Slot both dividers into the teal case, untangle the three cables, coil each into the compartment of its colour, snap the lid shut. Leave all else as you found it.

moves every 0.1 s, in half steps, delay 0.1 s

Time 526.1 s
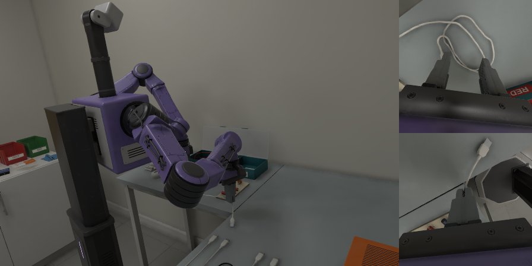C515 R513628479495600499416496446002e483570403 L469626552500600500469500595050e431510595

L498494501500354500500e499486491
L497496502500354500500
R500500500 L498500504500354500500
L498502504500354500500e503488483
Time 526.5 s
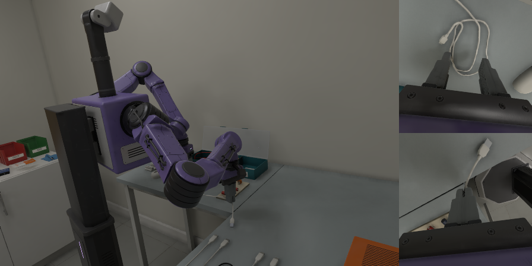C515 R513628479495600499416496446002e483569403 L469625552500600500411500545050e430508594

L500504503500352500500
L498506501500352500500
L498508501500352500500e506488474
L498512501500360500500
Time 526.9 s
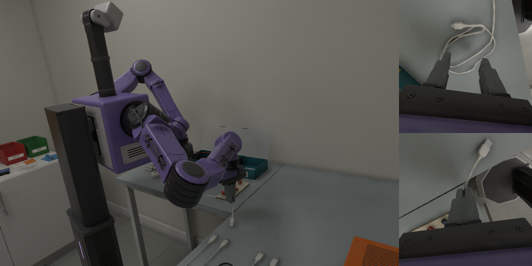C515 R513628479495600499416496446002e483569403 L468625553500600500405500469050e431506591

L498524501502398499500
L498536501502440499500
L498550501
L500558500
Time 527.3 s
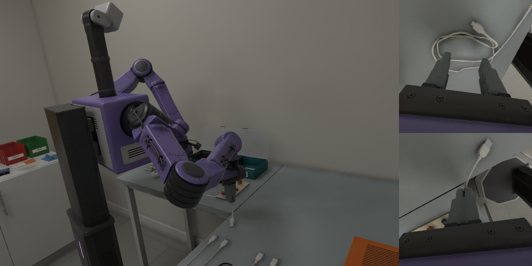C515 R513628479495600500416496446002e483570403 L468629553500600500440500420050e433506587

L500560500
L500556500
L500540500
hold
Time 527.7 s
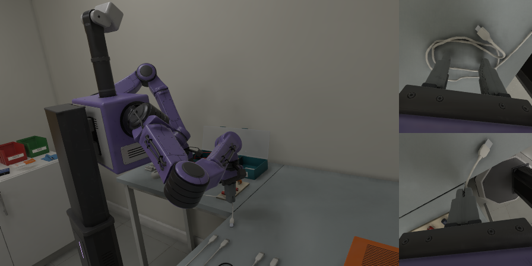C515 R513628479495600499416496446002e483570403 L468637553500600500443500418050e437512585

hold
hold
hold
L497502500498504501534
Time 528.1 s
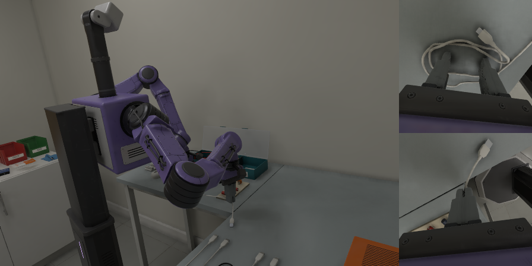C515 R513628479495600499416496446002e483570403 L468640553500600501443500418050e438514585

L497502500497506500500
Re509484499 L497500500497506500500
Re519464496
Re528448494 L500500500
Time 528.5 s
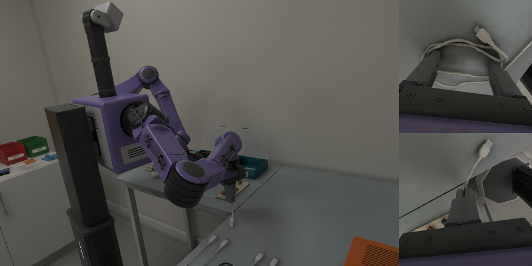C515 R513628479495600499416496446002e483569403 L468641553500600499441500419084e438514585

R497500502500500503500e534442495 L500500500500504500500
R486500518501500504500e545446507 L500500500500520500500
R471498536501500509500e558452522 L500500500500544500500
R459498552501500512500 L500500503500580500500e499504508
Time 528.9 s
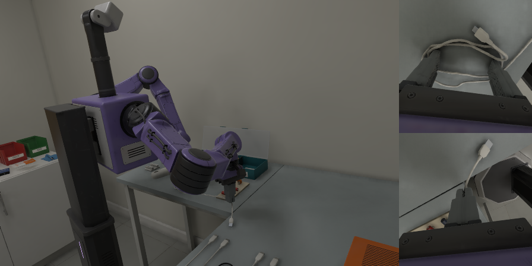C515 R512628480494600499416495446002e488561402 L468640553500600499437499423084e438514586

R453496558501500512500 L499500506500614500500
R453496558501500512500 L499500506500636500500
R454496556501500512500e600376580 L497500507500648500500e494510519
R454496553501502512500e594366595 L497500507499652498500
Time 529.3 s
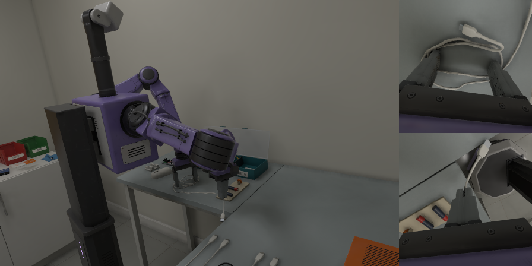C515 R506628489488599500417490446002e500552408 L468641553500600499405500470084e438515588

R451498555501502514500e581388604 L499500508499654498500
R449498559501502514500e564426599 L499500508499654498500
R449498562501500514500e554452594 L499500508502656499500
R449496562502500513500e542472585 L497500507502656499500
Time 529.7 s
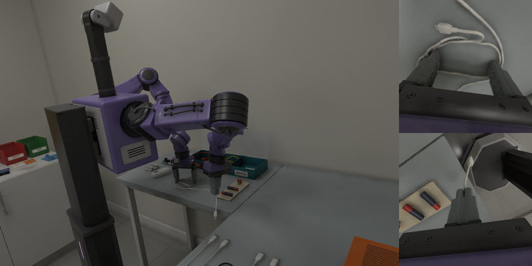C515 R499627497482598499417484447002e514533423 L468641555500600499413500549084e437516591

R449496562502500513500 L499500506500656500500
R450496561502500513500 L499500506500654500500
R453496558502500513500 L499500508500654500500e495504511
R465498543 L499500508500654500500
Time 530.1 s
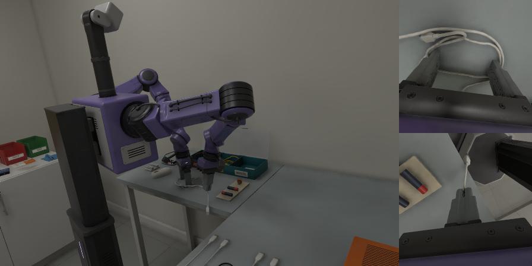C515 R491627507476597499418479447002e521529437 L468641555500600499478500597084e436518593

R479498525 L499500508499648498500
L499500506499610498500
hold
R498500501 L498500501500528500500
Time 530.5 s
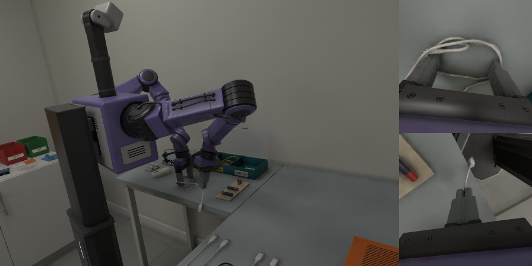C515 R488627511472596500419477446002e523529443 L467641557500600499547501588084e435518595

hold
L500500500
hold
hold
R497502502 L500498500502496499490
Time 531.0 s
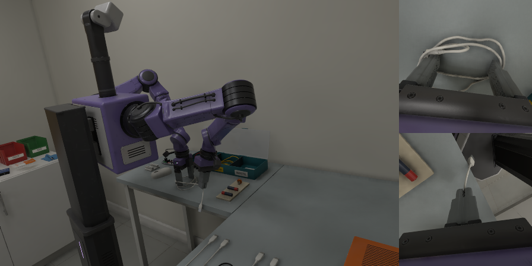C515 R488627511472596500419477446002e523529443 L467641557500600499554501584084e435518595

R495506506 L501498502503488500490
R494508509 L501498502503478500490e505492486
R493510510 L501496502502470499490
L500492500502468499479
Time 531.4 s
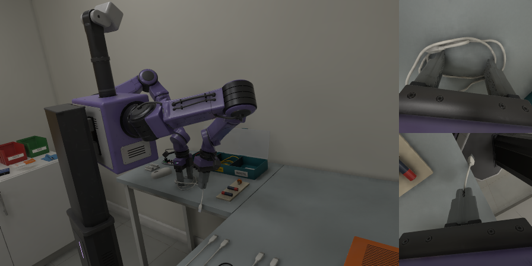C515 R487628512472596500419477446002e523529445 L468640557500600500550500587069e435518595

L500484500500468500482
L500470500500472500500
L500456500500474500500
L499438498500478500500
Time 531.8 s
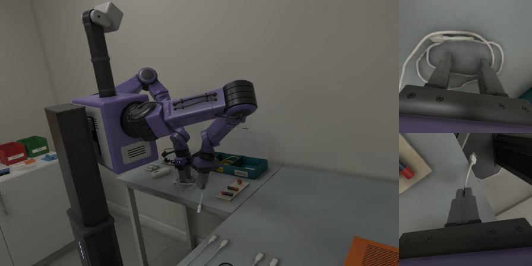C515 R486628513472596500419477446002e524529446 L468638557500600501534500594046e434516594

L499426498500480500500
L500440500
L499462498
hold
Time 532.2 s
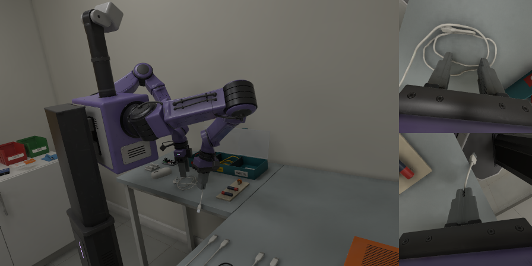C515 R486628513472596500419477446002e524529446 L468628557500600501523499597046e430509596

hold
hold
L500500500
L498500501500492500496
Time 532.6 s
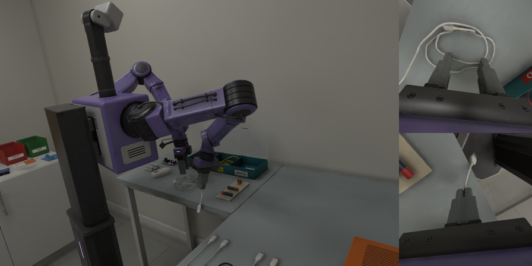C515 R486628513472596500419477446002e524529446 L468626557500600500523500597046e429508596

L488496501500456500500
L477492502500414500500e491480494
L470490502500382500500e489472491
L465490503500364500500e488470487
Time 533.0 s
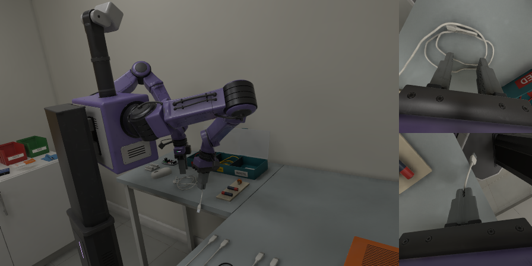C515 R486628513472596500419477446002e524529446 L466626557500600501505499600042e428507596

L464494501500358500500e489472485
L462500503500354500500e493474483
L462506503500354500500e496476478
L465508503500360500500e498478477
